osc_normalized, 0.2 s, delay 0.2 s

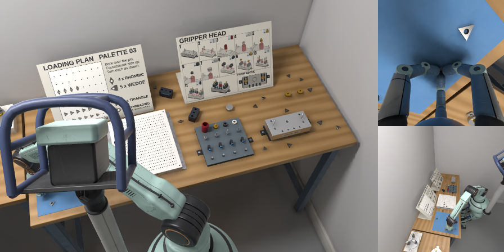R 378 444 0, 0 1 -100, -3 100 1, 7, tips 0 -12 132, 11 6 132, -9 5 132. Base. Camera -429 115 1409, 53 -17 -83, -31 -95 -1

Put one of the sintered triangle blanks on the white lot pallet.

[-0.003, -0.012, 0.051, 0.000, 0.000, 0.000, 1.00, 0.000, 0.013, -0.007, 0.000, 0.000, 0.000, 0.009, -0.008, -0.007, 0.000, 0.000, 0.000]
